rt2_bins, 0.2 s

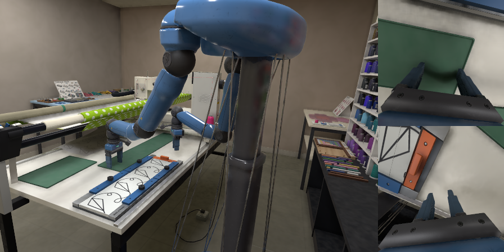R 424 -189 927, 0 1 -100, 82 -57 0, 34. L 606 131 867, 0 -1 -100, -26 97 -1, 79. Base. Camera -460 854 1422, 58 -77 -25, -79 -61 5

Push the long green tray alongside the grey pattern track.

0 128 128 128 128 128 128 162 122 151 128 128 128 128 39 128 128 128
